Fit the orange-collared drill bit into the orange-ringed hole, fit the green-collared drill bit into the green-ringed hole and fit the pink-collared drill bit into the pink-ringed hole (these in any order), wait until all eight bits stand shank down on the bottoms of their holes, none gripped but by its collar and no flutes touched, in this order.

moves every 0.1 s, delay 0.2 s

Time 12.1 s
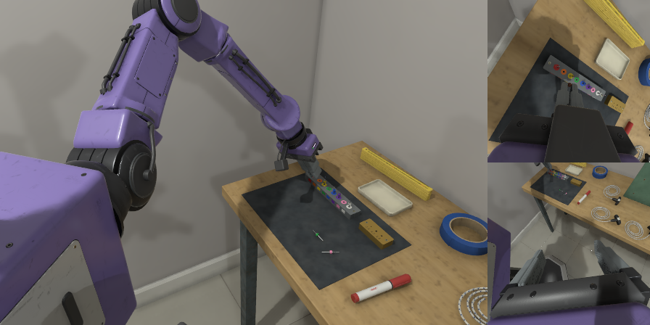C535 R496599291533571562592490462094e443549181 L550653453547587514569474432006e472545420

L506505509514516506500
L504503504508510503500
hold
hold
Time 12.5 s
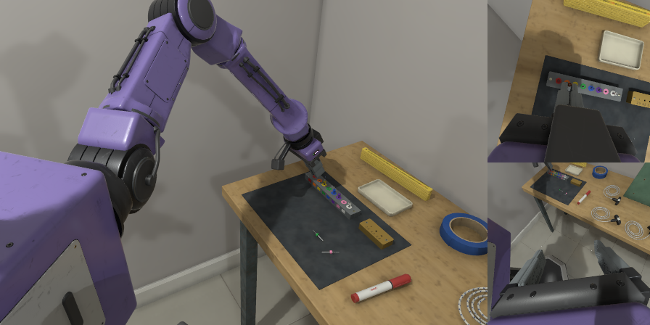C535 R496600291533571562592490462094e443549181 L553656458543588521549496413006e478546419

L499500500501500500500
hold
hold
hold
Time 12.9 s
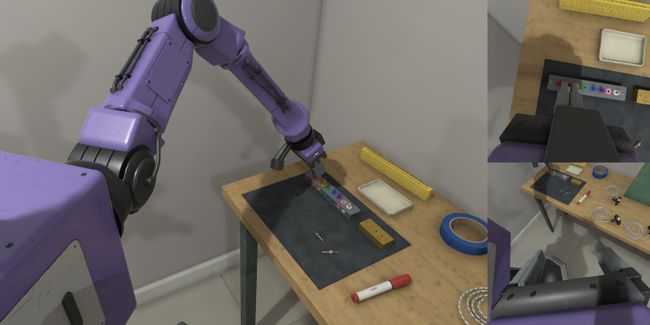C535 R496599291533571562592490462094e443549181 L553656458543587522545500411006e479547419

hold
L500503500
L500507500
L500510500
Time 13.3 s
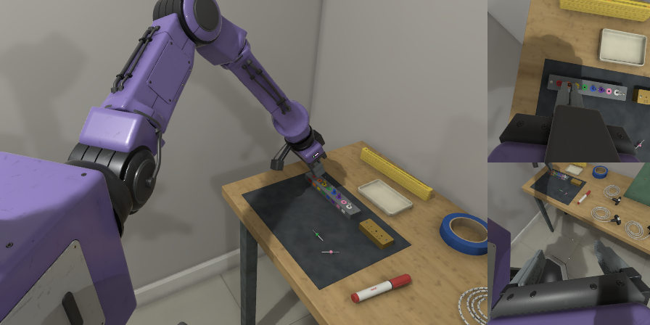C535 R496600291533571562592490462094e443549181 L553656458543587523546500411006e480546418

L500510500
L500508500
L500506500
L500504500
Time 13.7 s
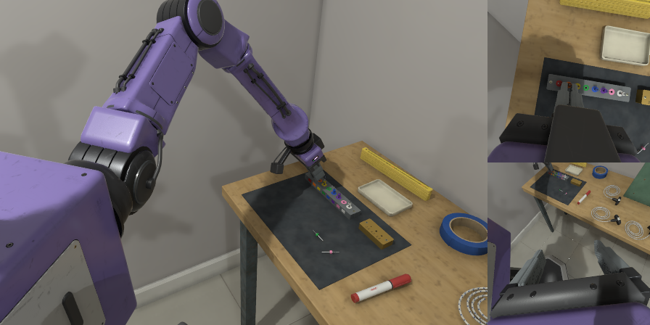C535 R496600291533571562592490462094e443549181 L553659458543587523546500411006e481548419

L500503500
L500502500
hold
hold
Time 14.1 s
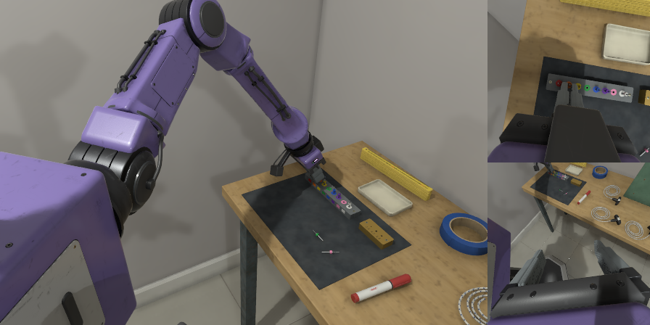C535 R496599291533571562592490462094e443549181 L553660458543587523546500411006e482549419

L501501500
hold
L501501501
L500500501
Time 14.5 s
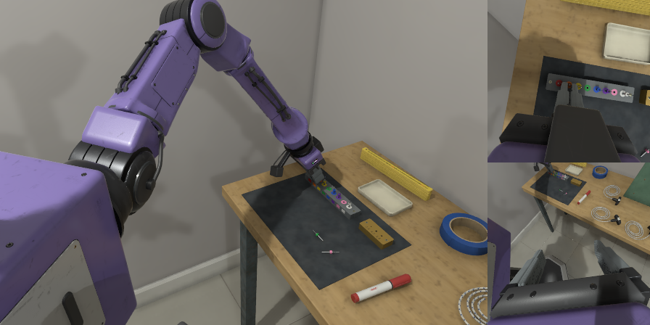C535 R496600291533571562592490462094e443549181 L553661458543587523546500411006e482549419

hold
L499500500
L499500499500500500500
hold
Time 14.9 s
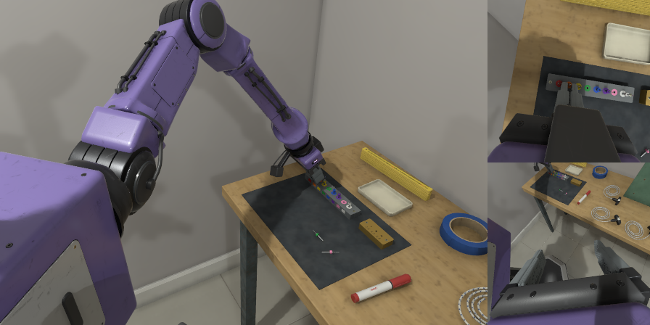C535 R496600291533571562592490462094e443549181 L553661458543587522546500411006e482549419

hold
L500500498
hold
L501500499
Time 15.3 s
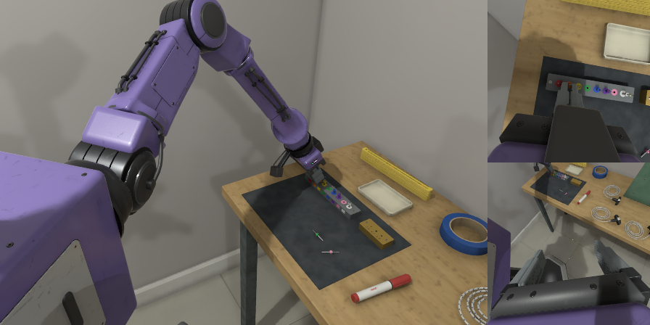C535 R496600291533571562592490462094e443549181 L553661458543587523546500411006e482549419

hold
L500500500
hold
hold
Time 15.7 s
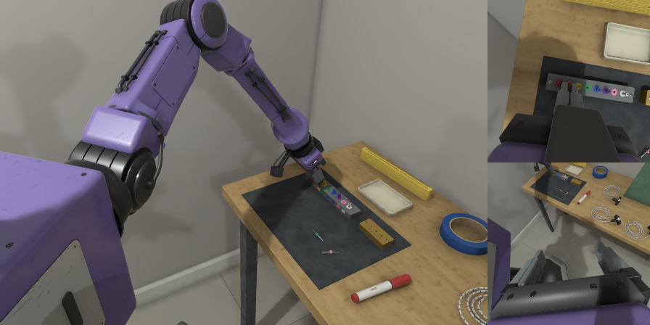C535 R496599291533571562592490462094e443549181 L553661458543587523546501411006e482549419

hold
L500501500
L500502500
L500503500
L500503500
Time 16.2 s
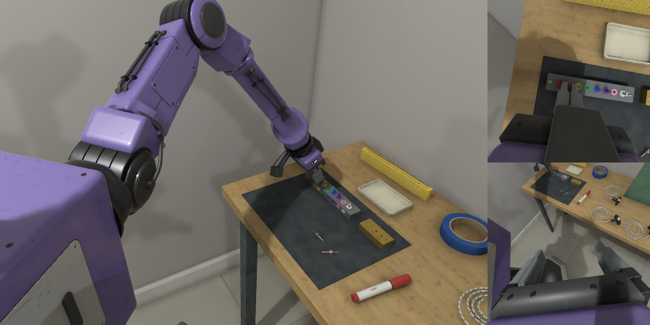C535 R496599291533571562592490462094e443549181 L553661458543587522546500411006e482549419

hold
hold
L500501500
hold
